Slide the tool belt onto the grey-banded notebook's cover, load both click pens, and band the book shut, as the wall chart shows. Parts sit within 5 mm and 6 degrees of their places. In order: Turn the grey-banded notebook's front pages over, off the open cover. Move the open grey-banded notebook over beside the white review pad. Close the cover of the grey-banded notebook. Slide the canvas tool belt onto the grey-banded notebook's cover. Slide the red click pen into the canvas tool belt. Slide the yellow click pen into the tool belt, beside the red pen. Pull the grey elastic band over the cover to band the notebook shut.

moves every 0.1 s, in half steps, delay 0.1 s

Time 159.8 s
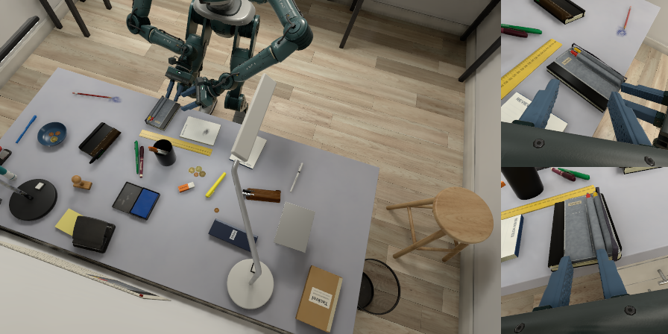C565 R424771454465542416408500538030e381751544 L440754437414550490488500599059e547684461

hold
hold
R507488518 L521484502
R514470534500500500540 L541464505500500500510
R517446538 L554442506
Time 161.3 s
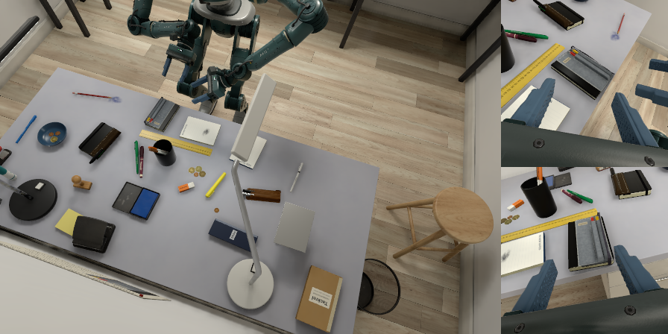C565 R428749464465543416408500538070e383751541 L452741439414550490489500599069e557671467

hold
hold
hold
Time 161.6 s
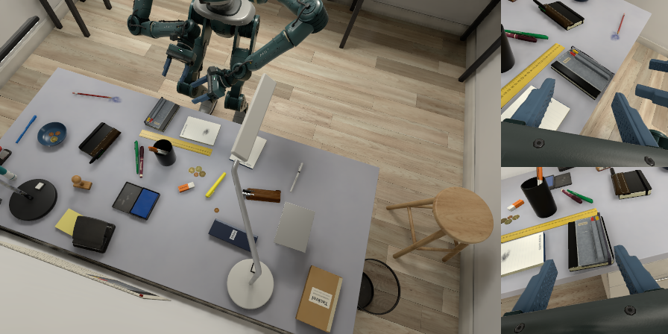C565 R428749464465543416408500538070e383751541 L452741439414550490489500599069e557671467

hold
hold
hold
hold
hold
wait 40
done
